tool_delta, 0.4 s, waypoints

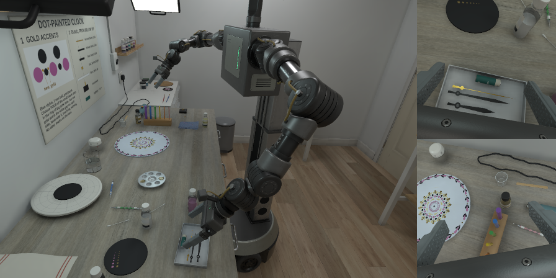R -327 414 1517, -58 74 -34, -51 0 86, 110. L -28 600 549, -69 72 4, 7 0 100, 110. Base. Camera 1436, 2 46 89, 100 -5 0

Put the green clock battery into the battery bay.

R363581478483501519500 L495502503498502501500 B500500500
